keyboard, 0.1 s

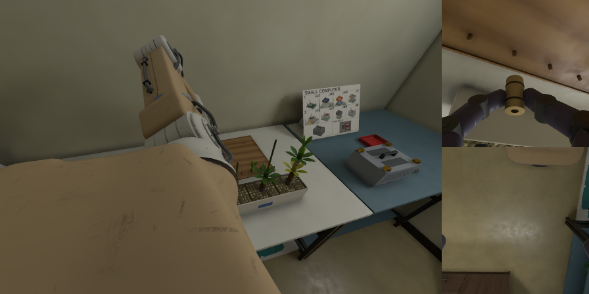R 381 308 -185, 0 100 0, -23 0 97, 126, tips 0 -74 146, 0 74 147. L -6 539 482, 35 87 -35, 71 0 71, 11, tips 0 13 145, 0 -14 146. Base. Head 77 40. Camera 615, 0 65 76, 100 0 0

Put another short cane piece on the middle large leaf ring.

L> d1 r11 e1 x11
